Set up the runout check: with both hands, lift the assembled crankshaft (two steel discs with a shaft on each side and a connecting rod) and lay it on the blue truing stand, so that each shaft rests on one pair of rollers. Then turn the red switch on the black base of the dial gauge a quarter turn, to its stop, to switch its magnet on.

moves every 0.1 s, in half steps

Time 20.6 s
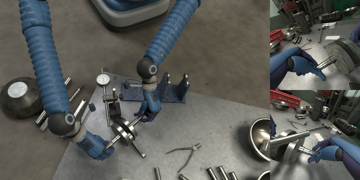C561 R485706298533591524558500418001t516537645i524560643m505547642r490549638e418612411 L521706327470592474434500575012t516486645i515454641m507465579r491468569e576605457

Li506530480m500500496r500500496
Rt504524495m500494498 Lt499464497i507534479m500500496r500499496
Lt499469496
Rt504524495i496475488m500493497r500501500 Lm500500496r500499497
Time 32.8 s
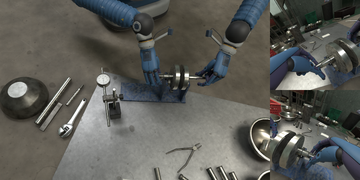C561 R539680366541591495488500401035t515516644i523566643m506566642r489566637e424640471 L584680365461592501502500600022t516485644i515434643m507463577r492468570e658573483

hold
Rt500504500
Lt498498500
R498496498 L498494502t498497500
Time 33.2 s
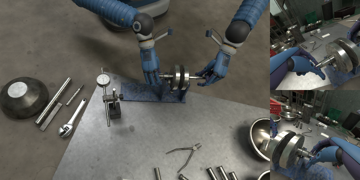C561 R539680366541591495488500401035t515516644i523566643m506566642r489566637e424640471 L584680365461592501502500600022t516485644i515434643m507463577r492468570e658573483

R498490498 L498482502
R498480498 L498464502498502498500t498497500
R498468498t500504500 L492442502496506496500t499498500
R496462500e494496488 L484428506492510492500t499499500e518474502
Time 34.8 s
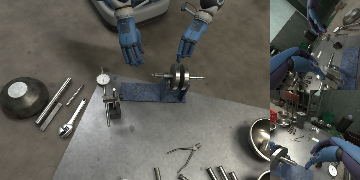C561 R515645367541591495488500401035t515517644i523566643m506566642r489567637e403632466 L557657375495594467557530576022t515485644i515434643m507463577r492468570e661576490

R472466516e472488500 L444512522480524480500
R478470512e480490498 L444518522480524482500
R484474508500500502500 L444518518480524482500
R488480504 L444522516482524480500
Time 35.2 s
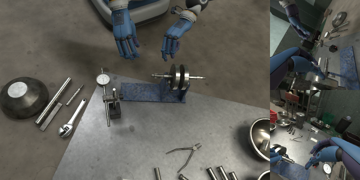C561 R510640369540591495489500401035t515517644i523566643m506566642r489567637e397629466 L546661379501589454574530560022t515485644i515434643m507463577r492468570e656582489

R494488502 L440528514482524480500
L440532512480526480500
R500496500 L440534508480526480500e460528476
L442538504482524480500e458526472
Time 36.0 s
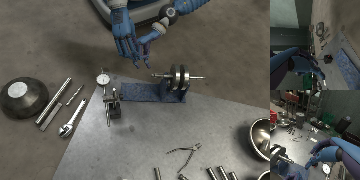C561 R510639369540591495489500401035t515517644i523566643m506566642r489567637e397629466 L522677378503573432596518523022t515485644i515434643m507463577r492468570e638594479

L438554478482526482500
L440550470480524480500
L440554468480524480500
L440560464482526482500
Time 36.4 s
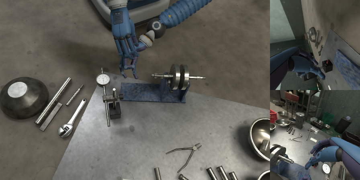C561 R510639369540591495489500401035t515517644i523566643m506566642r489567637e397629466 L507690370498561421600504501022t515485644i515434643m507463577r492468570e623601473

L442560456482526482500
L444562452482524482500
L452556450484522486500
L464548452488518488500
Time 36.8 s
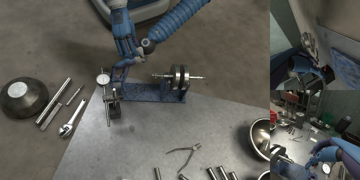C561 R510639369540591495489500401035t515517644i523566643m506566642r489567637e397629466 L495703360490552415598492484022t515485644i515434643m507463577r492468570e604609470

L480534462494510492500
L490522472496504496500
hold
L498500498
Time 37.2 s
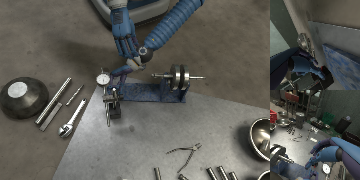C561 R510639369540591495489500401035t515517644i523566643m506566642r489567637e397629466 L493708355489550414597489481022t515485644i515434643m507463577r492468570e593613470

L500494498500500500500
L500496500
L502496498
L502496492
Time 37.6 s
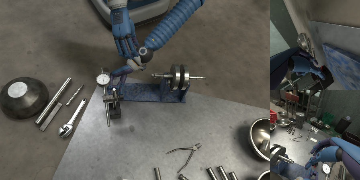C561 R510639369540591495489500401035t515517644i523566643m506566642r489567637e397629466 L493708354489550414597489481022t515485644i515434643m507463577r492468570e593612470

L502494484
L502494480
R500496502 L504494478
L504494478
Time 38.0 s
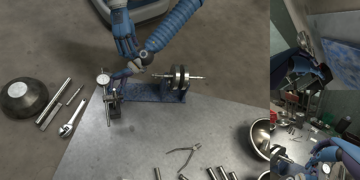C561 R510639369540591495489500401035t515517644i523566643m506566642r489567637e397629466 L494708350489550414597489481022t515485644i515434643m507463577r492468570e590612468

L502496480
L502502484504500500500
L502510488506500498500
L502512492506500498500
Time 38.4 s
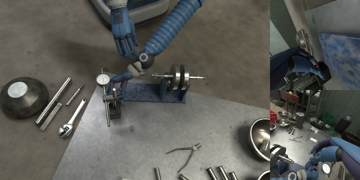C561 R510639369540591495489500401035t515517644i523566643m506566642r489567637e397629466 L494709347489552415597489480023t515485644i514432643m507463577r492468570e587610465

L502516496508498498500
L502518498508498498500i501503499
L504518498508498498500
L504516500i502504499
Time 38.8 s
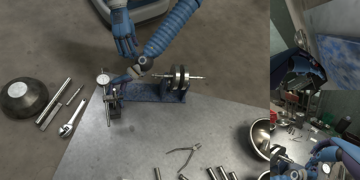C561 R510639369540591495489500401035t515517644i523566643m506566642r489567637e397629466 L494713347490556418597489480023t515485644i514431643m507463577r492468570e583609462

hold
Li501504499
L502492500
Li500501500m500503504
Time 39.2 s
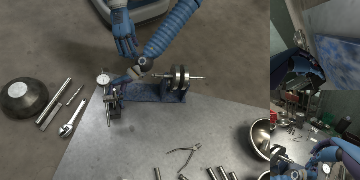C561 R510639369540591495489500401035t515517644i523566643m506566642r489567637e397629466 L494714346490557418597489480023t516485644i516433642m506463577r492468570e583609462

Lt499495500
Li499501500
hold
Lt499495500
Lt499495500
Lt499495500
Lt499495500
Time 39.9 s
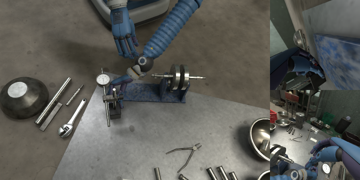C561 R510639369540591495489500401035t515517644i523566643m506566642r489567637e397629466 L494714346490557418597489480018t516481645i515432643m506464579r492468570e583608462

hold
Lt498495500
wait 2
Lt499497500i501506498
Lt499491500i501512497m500501498r500500497
Lt499484500i501517495m500500496r500500496
Lt500483500i501517495
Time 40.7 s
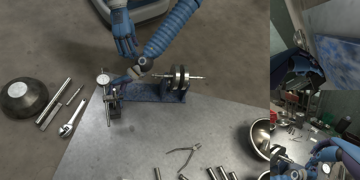C561 R510639369540591495489500401035t515517644i523566643m506566642r489567637e397629466 L494714346490557418597489481012t516476645i516435642m506464578r492468568e583608462

Lt500483499i501516495m501500496r500499496
Lt501483499m501500496
Lt500483499i500508498r500499496
Lt500483499m500500496r500499497
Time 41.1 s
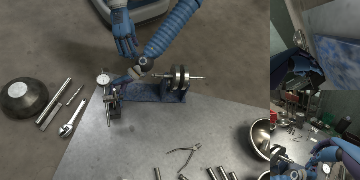C561 R510639369540591495489500401035t515517644i523566643m506566642r489567637e397629466 L495714347490557418597489481005t516472645i516442640m506463576r492467564e583608462

hold
L500496500500500500500m500500496r500499497
hold
Lt501483498i501510497m500500496r499499497
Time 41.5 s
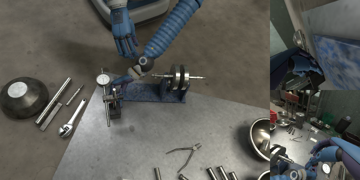C561 R510639369540591495489500401035t515517644i523566643m506566642r489567637e397629466 L495714347491557419597488480004t516471645i516442641m506462574r491466559e583608462

hold
Lt501486499i501509498r500499499
Lt500495500i500503499m500501500
Lt500500501i500499500m500501501r501501501
Lt500501501m500500501
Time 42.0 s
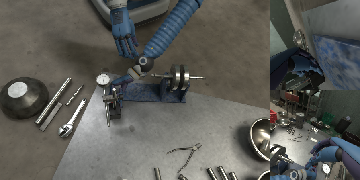C561 R510639369540591495489500401035t515517644i523566643m506566642r489567637e397629466 L495715347491557419597488480005t517472645i516442641m506462573r491466558e583608462

Lt500501500i500498500
L498494500t499501500i499498500
Lt499502500i499496500
Lt498508500i499492500m500501502r500501503
Lt498511500i499490501r500502507
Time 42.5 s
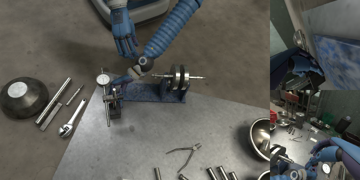C561 R510639369540591495489500401035t515517644i523566643m506566642r489567637e397629466 L495714347490557419597488480011t517476645i516438641m506462573r492466559e583608462

Lt498509499i499492501m501500502r500502507
Lt499504499i500498501m501500502r500501507
L498492510i500502501m500500502r500500505
L496486520i500504500
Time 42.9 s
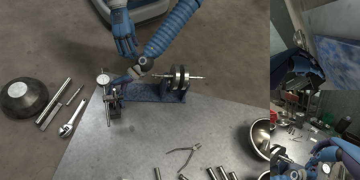C561 R510639369540591495489500401035t515517644i523566643m506566642r489567637e397629466 L495714347490557419597489481022t516484644i515431642m506463575r492468569e584608462

L502472528496502498500t499500500
L512458530496506498500i500501500m501501502
L528446528496506498500
L534440526496506498500
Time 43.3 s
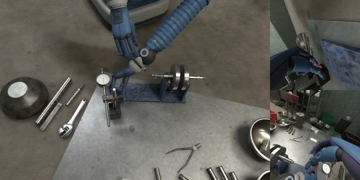C561 R510639369540591495489500401035t515517644i523566643m506566642r489567637e397629466 L496708353489556418597487479021t516484644i515434642m506463576r492468570e597603461

L534452534
L528466548500500500500
L518486558504496504500
L512496558506494504500
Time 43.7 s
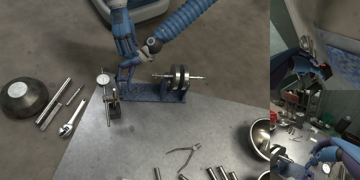C561 R510639369540591495489500401035t515517644i523566643m506566642r489567637e397629466 L503700361489555417597486478021t516484644i515434642m507463576r492468570e611597461

L506496548504494504500
L508486532
L506488518500500500500
hold
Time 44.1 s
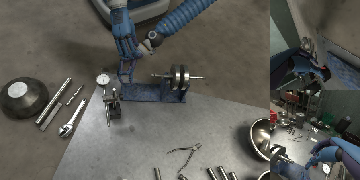C561 R510639369540591495489500401035t515517644i523566643m506566642r489567637e397629466 L505699370490557418597489481021t517484644i515434642m507463576r492468570e617596464

hold
L500496500
hold
hold
L500496498
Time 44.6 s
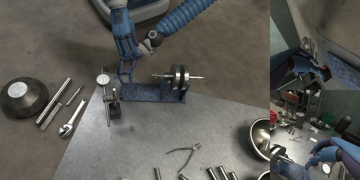C561 R510639369540591495489500401035t515517644i523566643m506566642r489567637e397629466 L505699370490557418597489480021t517484644i515434642m507463576r492468570e616596464

hold
L500494498
hold
hold
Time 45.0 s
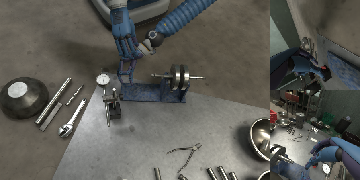C561 R510639369540591495489500401035t515517644i523566643m506566642r489567637e397629466 L505699370490557418597489480021t517484644i515434642m507463576r492468570e616596463

hold
hold
hold
hold
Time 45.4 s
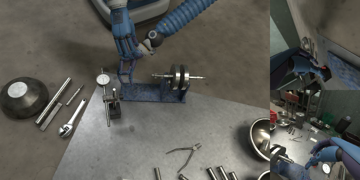C561 R510639369540591495489500401035t515517644i523566643m506566642r489567637e397629466 L505699370490557418597489480021t517484644i515434642m507463576r492468570e616596463

hold
hold
hold
hold
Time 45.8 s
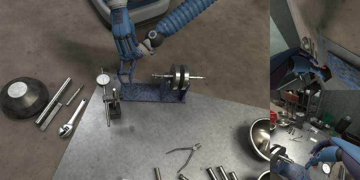C561 R510639369540591495489500401035t515517644i523566643m506566642r489567637e397629466 L505699370490557418597489480021t517484644i515434642m507463576r492468570e616596463

done
